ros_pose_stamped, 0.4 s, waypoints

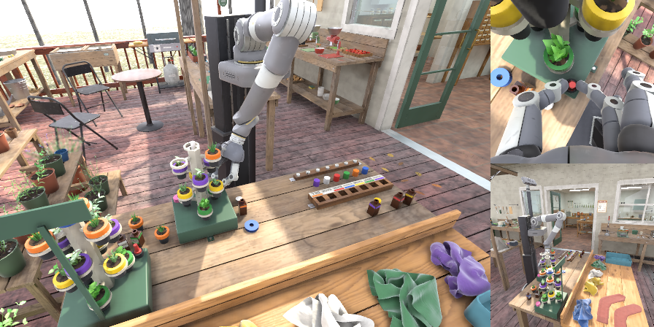R 241 -322 883, 5 -56 -83, -99 -13 3, 13, tips 0 -19 175, 30 96 176, 0 17 178, -30 94 176. Base. Camera 965 -742 1520, -66 51 -55, 62 78 -2
pose: {position: {x: 0.2409, y: -0.3217, z: 0.8830}, orientation: {x: 0.721, y: -0.627, z: 0.211, w: 0.204}}
gripper: {position: 0.0127}
thumb: {thumb_x: 0.0000, thumb_y: -0.0193, thumb_z: 0.1752}
index: {index_x: 0.0303, index_y: 0.0964, index_z: 0.1760}
middle: {middle_x: 0.0000, middle_y: 0.0167, middle_z: 0.1776}
ring: {ring_x: -0.0303, ring_y: 0.0944, ring_z: 0.1764}
base: {forward: 0.0000, left: 0.0000, turn_left: 0.000}

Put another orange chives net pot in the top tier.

pose: {position: {x: 0.2410, y: -0.3216, z: 0.8889}, orientation: {x: 0.721, y: -0.627, z: 0.211, w: 0.204}}
gripper: {position: 0.0301}
thumb: {thumb_x: 0.0000, thumb_y: -0.0297, thumb_z: 0.1753}
index: {index_x: 0.0303, index_y: 0.1214, index_z: 0.1596}
middle: {middle_x: 0.0000, middle_y: 0.0279, middle_z: 0.1777}
ring: {ring_x: -0.0303, ring_y: 0.1188, ring_z: 0.1628}
